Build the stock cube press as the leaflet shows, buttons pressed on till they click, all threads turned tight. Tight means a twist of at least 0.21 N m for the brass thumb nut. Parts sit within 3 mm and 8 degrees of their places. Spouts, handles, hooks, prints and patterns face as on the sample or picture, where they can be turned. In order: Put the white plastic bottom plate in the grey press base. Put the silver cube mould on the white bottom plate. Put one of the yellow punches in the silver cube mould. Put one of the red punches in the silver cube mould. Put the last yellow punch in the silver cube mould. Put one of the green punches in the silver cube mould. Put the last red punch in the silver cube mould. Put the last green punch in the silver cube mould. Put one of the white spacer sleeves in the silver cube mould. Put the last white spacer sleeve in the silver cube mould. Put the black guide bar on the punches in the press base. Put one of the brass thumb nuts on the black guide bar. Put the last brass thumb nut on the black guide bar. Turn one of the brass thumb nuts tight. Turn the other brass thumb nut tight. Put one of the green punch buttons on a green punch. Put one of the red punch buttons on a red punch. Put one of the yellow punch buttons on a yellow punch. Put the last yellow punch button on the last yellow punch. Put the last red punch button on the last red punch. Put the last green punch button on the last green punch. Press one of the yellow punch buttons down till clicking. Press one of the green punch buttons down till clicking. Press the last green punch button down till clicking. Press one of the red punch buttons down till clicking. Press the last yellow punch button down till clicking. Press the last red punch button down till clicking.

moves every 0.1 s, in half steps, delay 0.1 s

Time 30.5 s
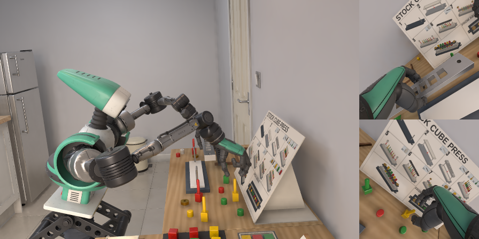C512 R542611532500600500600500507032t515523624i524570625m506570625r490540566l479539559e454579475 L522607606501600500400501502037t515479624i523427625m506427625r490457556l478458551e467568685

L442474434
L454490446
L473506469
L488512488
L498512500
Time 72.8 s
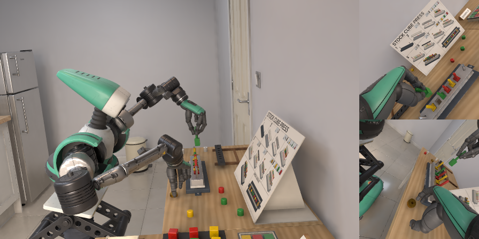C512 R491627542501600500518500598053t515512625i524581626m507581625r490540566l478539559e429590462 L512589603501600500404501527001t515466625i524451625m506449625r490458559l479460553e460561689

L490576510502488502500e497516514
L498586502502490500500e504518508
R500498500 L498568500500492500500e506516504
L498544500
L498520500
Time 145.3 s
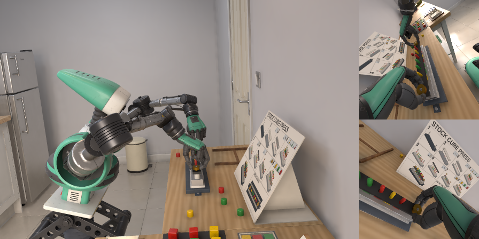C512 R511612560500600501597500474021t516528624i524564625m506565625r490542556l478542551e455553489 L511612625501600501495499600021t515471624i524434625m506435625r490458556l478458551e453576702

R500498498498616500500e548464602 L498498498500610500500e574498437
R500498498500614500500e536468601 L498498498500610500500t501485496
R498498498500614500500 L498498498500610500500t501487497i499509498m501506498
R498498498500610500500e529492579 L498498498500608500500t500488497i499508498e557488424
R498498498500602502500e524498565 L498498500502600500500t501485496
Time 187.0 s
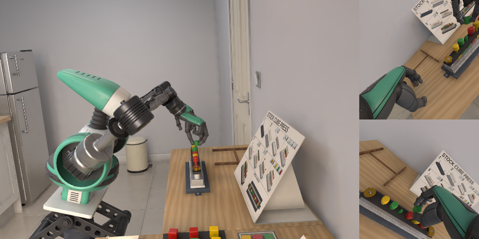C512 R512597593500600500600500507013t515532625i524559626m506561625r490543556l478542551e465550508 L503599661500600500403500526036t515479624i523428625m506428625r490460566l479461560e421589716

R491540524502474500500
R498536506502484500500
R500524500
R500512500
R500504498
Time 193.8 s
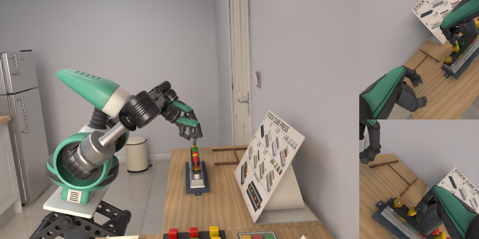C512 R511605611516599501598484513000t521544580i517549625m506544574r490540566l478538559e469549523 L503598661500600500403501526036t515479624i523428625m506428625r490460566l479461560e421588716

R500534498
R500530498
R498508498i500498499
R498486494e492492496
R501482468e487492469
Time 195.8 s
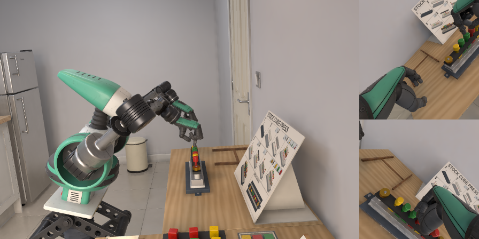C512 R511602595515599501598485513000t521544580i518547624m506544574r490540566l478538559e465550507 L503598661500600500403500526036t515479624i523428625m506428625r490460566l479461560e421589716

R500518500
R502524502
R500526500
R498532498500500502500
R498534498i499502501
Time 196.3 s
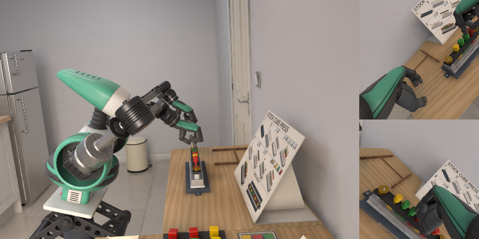C512 R511605595516599501598484513000t521544580i517547624m506544574r490540566l478538559e466551507 L502598661501600500403501526036t515479624i523428625m506428625r490460566l479461560e421589716

R500530498
R500508498
R500488492e492492496
R501482466
R500484444i500499500
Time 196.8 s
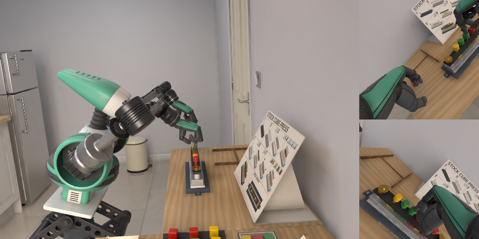C512 R511603593514599500598486513000t521544580i517549625m506544574r490540566l478538559e464551505 L503599661500600499403500526036t515479624i523428625m506428625r490460566l479461560e421589716

R498494454
R499498480
hold
hold
hold
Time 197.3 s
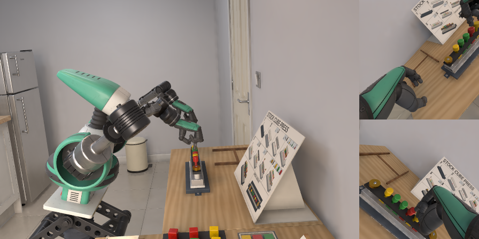C512 R511602587514599500598486513000t521544580i517547624m506544574r490540566l478538559e462552499 L503599661500600500403500526036t515479624i523428625m506428625r490460566l479461560e421588716

hold
R500498498
hold
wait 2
R500504500
R500510500
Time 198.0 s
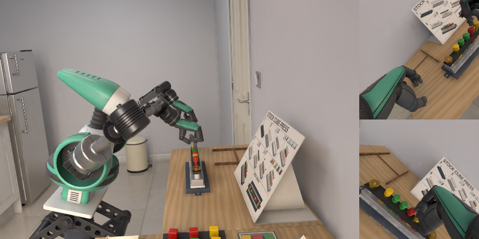C512 R511602587514599500598486513000t521544580i517547624m506544574r490540566l478538559e462552499 L503598661500600500403500526036t515479624i523428625m506428625r490460566l479461560e421588716

R500518500
R500522500
R500526500
R498534498e504504502
R498534498
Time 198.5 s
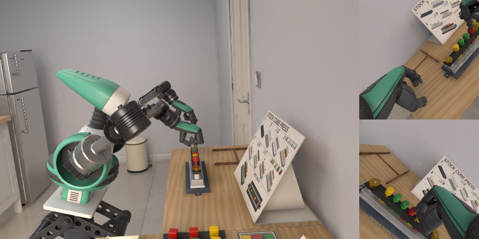C512 R511605587516599501598484513000t521544580i517547624m506544574r490540566l478538559e463553499 L502598661500600500403501526036t515479624i523428625m506428625r490460566l479461560e421588716

R498528498i500501500
R498506498
R498484492i500502501
R499480470
R498484448i499502501
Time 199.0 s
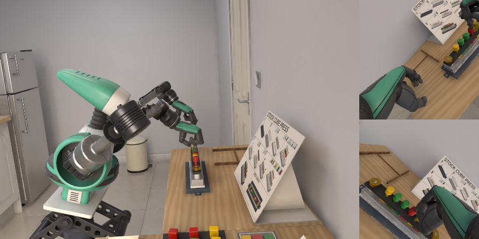C512 R511603586514599500598486513000t521544580i517547624m506544574r490540566l478538559e461553497 L503599661500600500403500526036t515479624i523428625m506428625r490460566l479461560e421589716

R496498456i499500500
R499506480i500499500
R500516498
R500524502e502500502
R500526500
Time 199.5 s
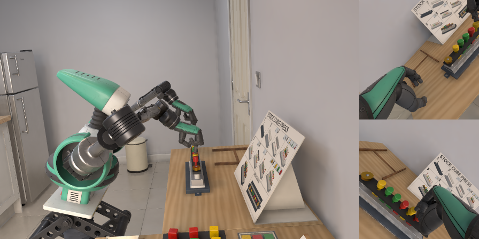C512 R511604579514599501598486513000t521544580i517548625m506544574r490540566l478538559e459555492 L503599661500600500403500526036t515479624i523428625m506428625r490460566l479461560e421588716

R498532498
R498534498
R498530498i500498499
R500508498
R500486492
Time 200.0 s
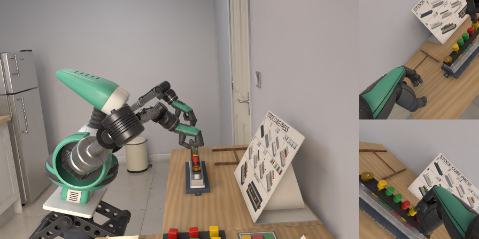C512 R511605580516599501598483513000t521544580i517550625m506544574r490540566l478538559e459555492 L502598661500600500403501526036t515479624i523428625m506428625r490460566l479461560e421588716

R499482468i501494498
R498484446i500497499e468512457
R496498456i500499500e473510465
R499508482i500502501
R502516500i500502501
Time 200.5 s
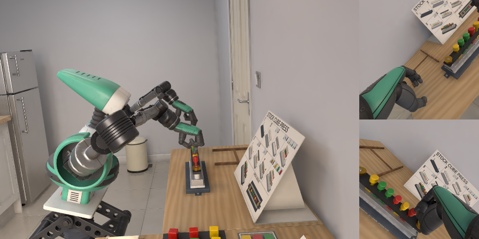C512 R510603571514599501598486513000t521544580i517546624m506544574r490540566l478538559e454557486 L503598661500600500403501526036t515479624i523428625m506428625r490460566l479461560e421589716

R502522502
R500526500
R498534498
R498534498
R498530498i499500500
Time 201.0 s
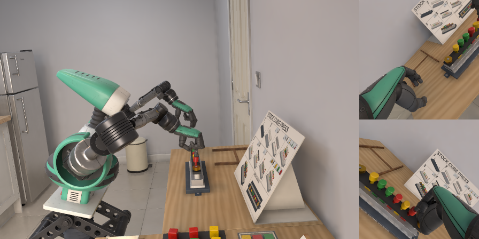C512 R511605572517599501598483513000t521544580i517548625m506544574r490540566l478538559e455558485 L502598661501600500403501526036t515479624i523428625m506428625r490460566l479461560e421588716

R500508498
R500484496
R500466498
R500456500i500499500e490482504
R496472500
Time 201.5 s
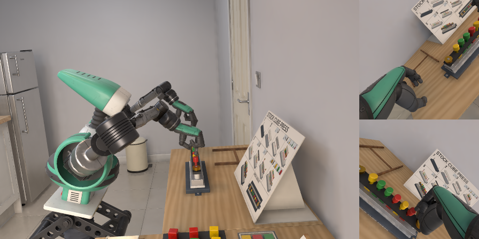C512 R511601572514599501598486513000t521544580i517548625m506544574r490540566l478538559e454557486 L503599661500600500403500526036t515479624i523428625m506428625r490460566l479461560e421589716

hold
R500500500
hold
hold
hold
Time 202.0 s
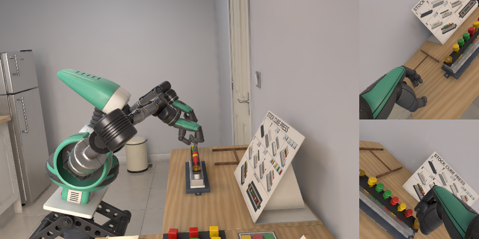C512 R511598572514599500598486513000t521544580i517547624m506544574r490540566l478538559e454556486 L503598661500600500403500526036t515479624i523428625m506428625r490460566l479461560e421588716

hold
R500502502
hold
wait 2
R498492494
R499484484500498502500
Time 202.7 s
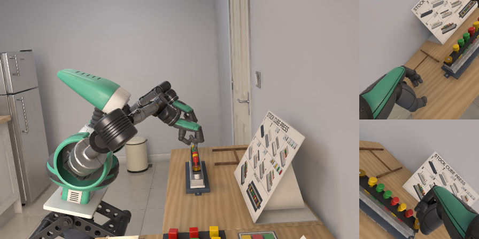C512 R510598571514599500598486513000t521544580i517547624m506544574r490540566l478538559e454556486 L503598661500600500403500526036t515479624i523428625m506428625r490460566l479461560e421588716

R496478460500496504500
R492476436500492508500
R489478414500490510500
R490480406500490512500
R490480404500490512500
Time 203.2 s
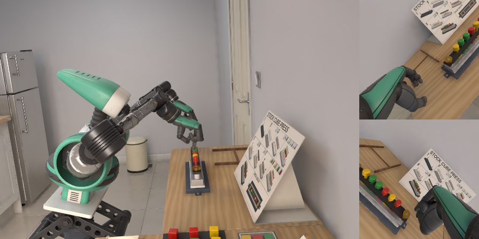C512 R508593555508600501598492519000t521544580i517547624m506544574r490540566l478538559e444564474 L503598661500600500403500526036t515479624i523428625m506428625r490460566l479461560e421589716

R490482408498490512500
R491486426498492510500
R494490450498494508500
R497494476
hold
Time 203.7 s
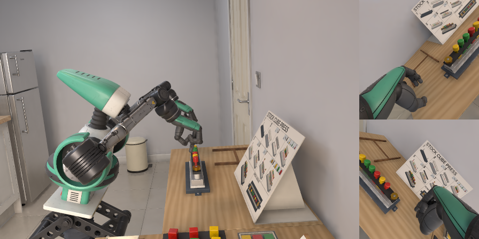C512 R506590538500600500597500526000t521544580i517547624m506544574r490540566l478538559e436572467 L503598661500600500403500526036t515479624i523428625m506428625r490460566l479461560e421588716

R500500500
hold
Ri500501500
Rt500500508i499509503m500500504
Rt498492529i499528505m499505522r500499513l501498506
Rt496468542i501541503m498528543r499508537l500501527
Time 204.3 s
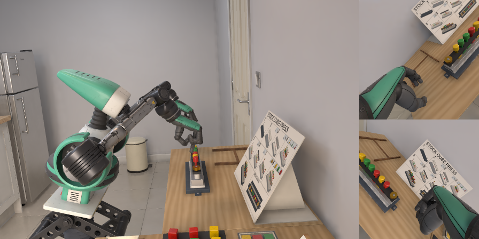C512 R506590538500600500597500526000t520544592i516559627m506544582r490539570l478538561e436572467 L503598661500600500403500526036t515479624i523428625m506428625r490460566l479461560e421588716

Rt495449533i503546497m497551543r497545553l497526546
Rt497454514i505531495m498554526r498562539l493561537
Rt498473499m500536507l494559515
Rt499490497i502506498m501516500r500527500l498539495
Rr500512499l500514493
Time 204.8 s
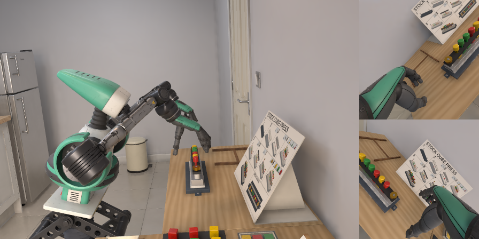C512 R506590538500600500597500526096t515490623i521602625m504604625r488600622l472597606e436572467 L503599661500600500403500526036t515479624i523428625m506428625r490460566l479461560e421588716

Rt500498500
hold
hold
hold
hold
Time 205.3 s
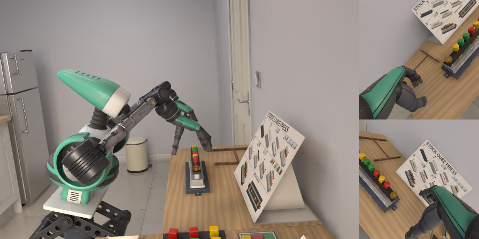C512 R506590538500600500597500526096t515488623i521603625m504606625r488607622l473601604e436572467 L503599661500600500403500526036t515479624i523428625m506428625r490460566l479461560e421588716

hold
hold
hold
hold
hold
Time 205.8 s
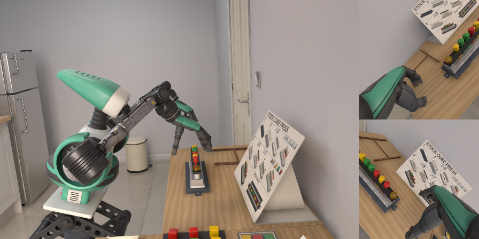C512 R506590538500600500597500526096t515488623i521603625m504606625r488607622l473601604e436572467 L503599661500600500403500526036t515479624i523428625m506428625r490460566l479461560e421588716

done
